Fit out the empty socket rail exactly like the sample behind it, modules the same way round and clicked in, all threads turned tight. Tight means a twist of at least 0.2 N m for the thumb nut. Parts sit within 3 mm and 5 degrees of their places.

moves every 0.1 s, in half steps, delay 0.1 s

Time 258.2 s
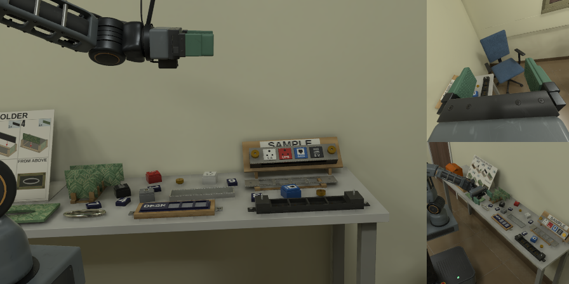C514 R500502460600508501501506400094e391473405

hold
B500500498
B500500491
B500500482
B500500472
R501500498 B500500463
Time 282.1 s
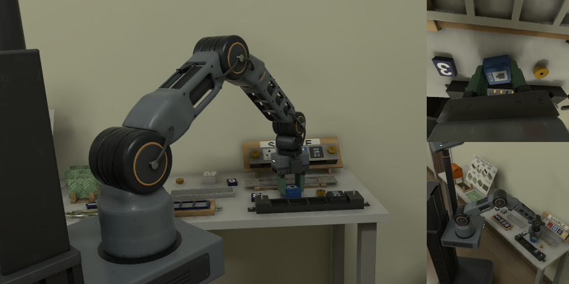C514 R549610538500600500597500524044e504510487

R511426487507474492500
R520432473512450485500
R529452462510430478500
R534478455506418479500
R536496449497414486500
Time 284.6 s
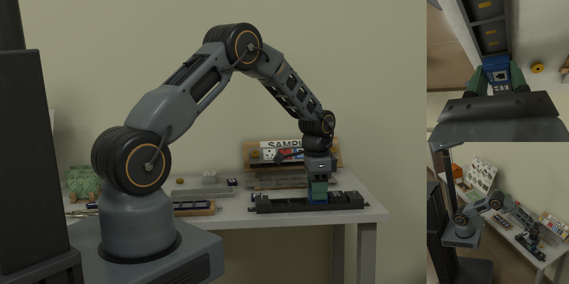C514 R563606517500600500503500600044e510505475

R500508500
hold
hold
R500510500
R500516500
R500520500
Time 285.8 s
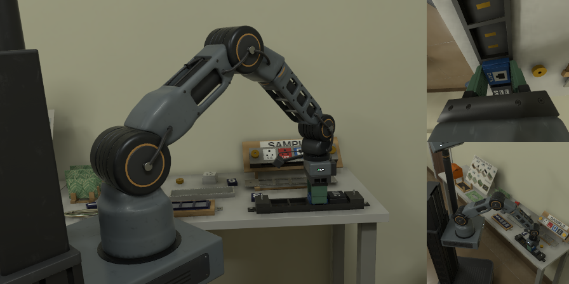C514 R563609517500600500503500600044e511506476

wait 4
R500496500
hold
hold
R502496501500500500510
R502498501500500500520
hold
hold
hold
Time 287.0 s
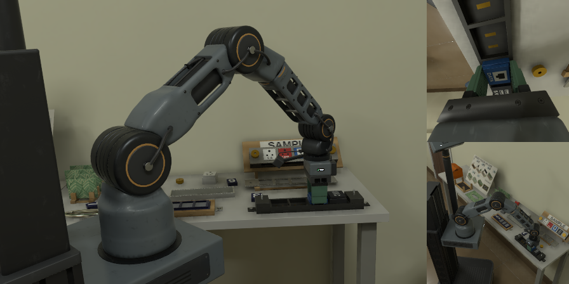C514 R563609517500600500503500600046e511506476

hold
hold
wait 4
R498502499
hold
hold
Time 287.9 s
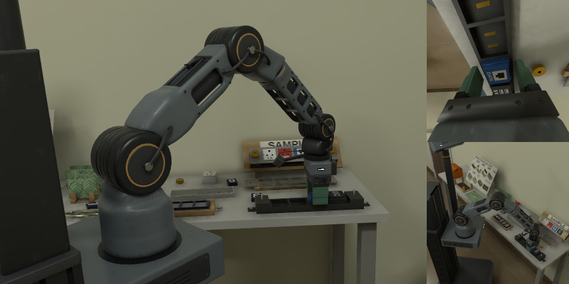C514 R563609517500600500503500600064e511506476

hold
R500474500
R497448503501500498500
R477432521510502491500
R452436544521502484500
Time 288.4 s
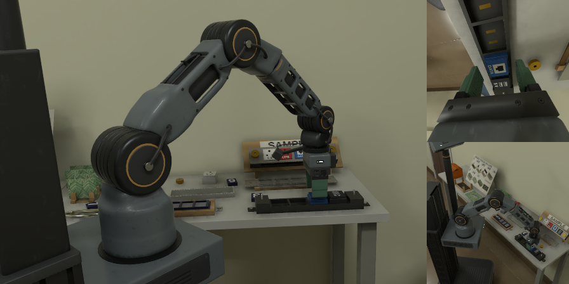C514 R563602518501600501504499600064e509503475

R428452567529504479500
R413472579534504476500
R406484587535504481500
R404486586531504486500
R402490585524504492500
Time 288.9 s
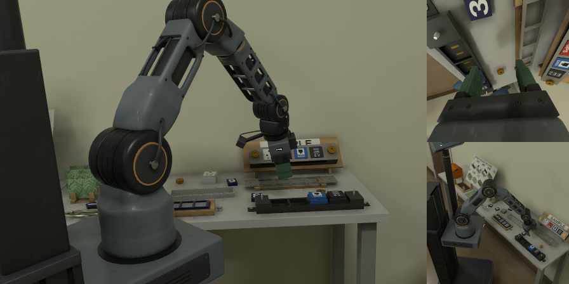C514 R542592537520594528505471596064e493490474

R401496583518504498500
R399502582512502507500
R397504581510500512500
R397504583508500514500
R397506581506502513500
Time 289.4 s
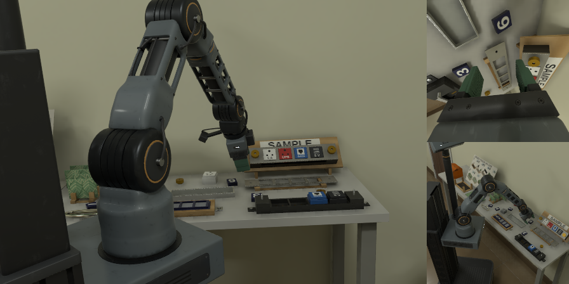C514 R513592561517590540509458590064e479490483

R402514581497502514500
R412524576486502516500
R437542562463502518500
R461554543446502519500
R482548525450502515500
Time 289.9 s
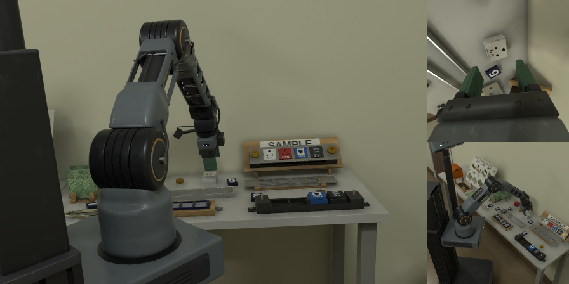C514 R494598577506597523515476596064e474500495

R493534512462502510500
R499516502481500506500
R501506498493500502500
hold
R500500500
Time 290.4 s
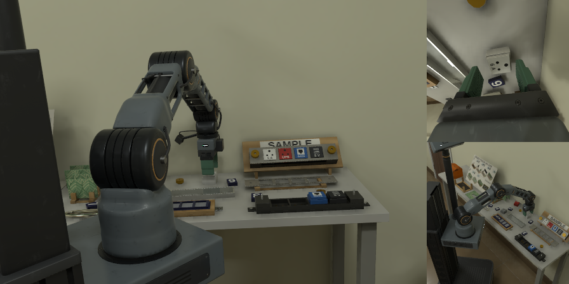C514 R492604580500600500517500599064e475517506

hold
R499510504
R497522508
R498530506
R499526502
R500516500
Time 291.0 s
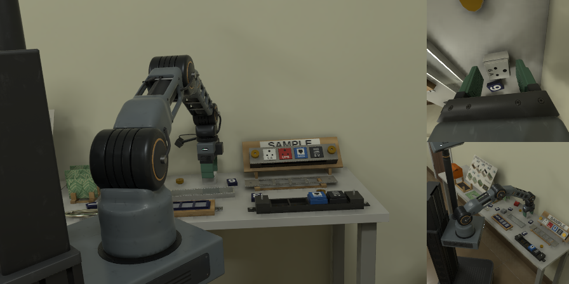C514 R491609581500600500517500599064e475521507

R500504500
hold
hold
R500500500500500500460
R500500500500500500460
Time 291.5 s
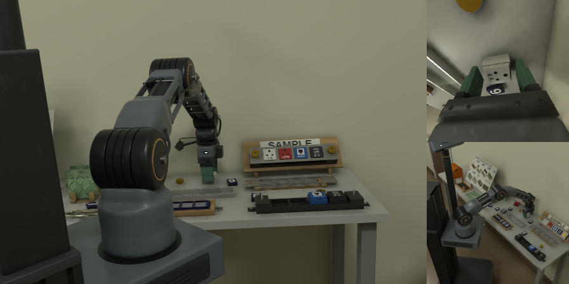C514 R491610581500600500517500599064e475521507

R500500500500500500460
R500500500500500500460
R500500500500500500460
R500500500500500500490
R500500500500500500490
R500500500500500500490
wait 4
R500472500
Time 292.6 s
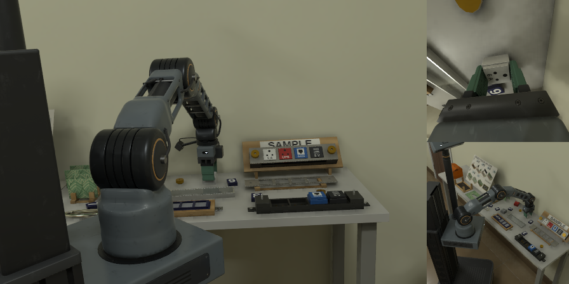C514 R491610581500600500517500599044e475521507

R503444497502500501500
R518422479514498497500
R539422459527496491500
R558434436539496482500
R571454417544496480500
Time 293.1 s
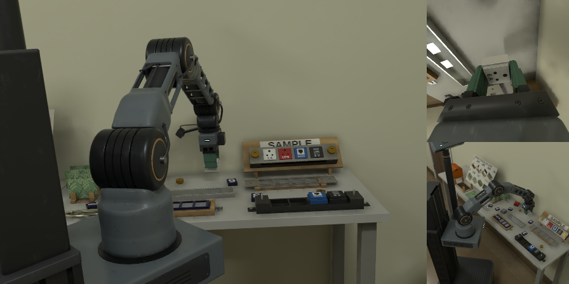C514 R495596577503599510515489598044e476506499

R578470405539494480500
R580480399528494481500
R579492395507496486500
R578504392489496494500
R577516394475496504500
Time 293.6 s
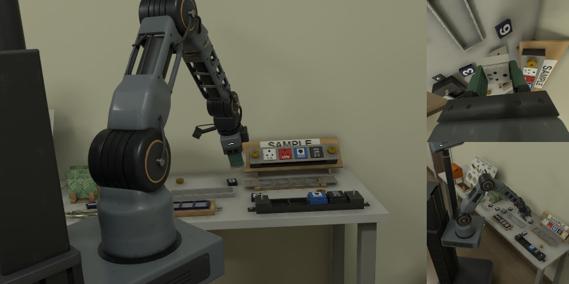C514 R515588552518591538506460591044e479486477

R572524397466494511500
R567528399461494518500
R561530403458496521500
R549526424463496518500
R534518449474498514500
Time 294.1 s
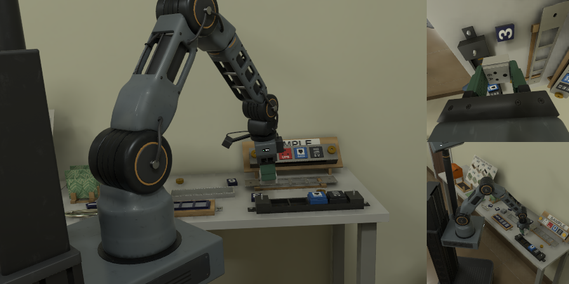C514 R534594525507599512504487599044e490487471

R517508472486498508500
hold
R500500500497500501500
hold
hold
